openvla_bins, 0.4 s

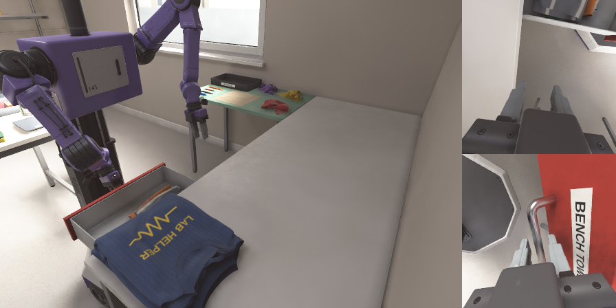R -491 197 1149, 38 90 21, 72 -14 -68, 31. L -136 -83 1160, 17 90 39, -80 -11 59, 43. Base. Camera 1416, 0 -86 -50

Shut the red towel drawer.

128 128 128 128 128 128 54 128 128 128 128 128 128 118 128 128 128
